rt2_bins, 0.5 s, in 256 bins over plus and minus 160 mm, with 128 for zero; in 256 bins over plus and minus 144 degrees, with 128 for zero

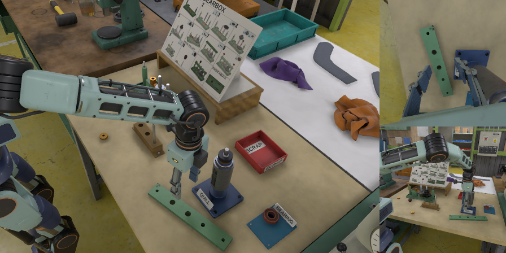R 395 -481 108, 0 0 -100, 98 19 0, 64. Base. Camera 65 -837 826, 48 52 -71, 76 -64 5

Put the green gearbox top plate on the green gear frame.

0 116 101 93 128 128 129 138 128 128 128
